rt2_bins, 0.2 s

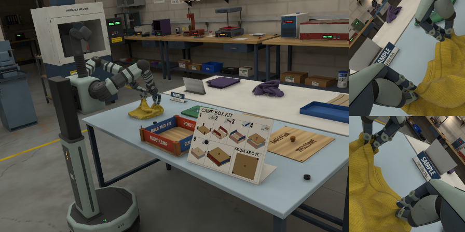R 576 -37 886, -5 10 -99, 91 42 0, 0, tips 11 30 104, 18 40 105, 2 41 106, -11 38 103. L 565 102 900, -4 -9 -99, -94 33 1, 0, tips 12 -32 105, 20 -41 105, 2 -41 105, -10 -38 102. Base. Camera -758 -1953 1613, 58 74 -34, 76 -64 -10

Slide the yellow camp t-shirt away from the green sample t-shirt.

0 132 126 125 128 128 128 255 128 128 128 128 128 128 128 128 128 128 128 128 128 128 128 128 128 128 255 128 128 128 128 128 128 128 128 128 128 128 128 128 128 128
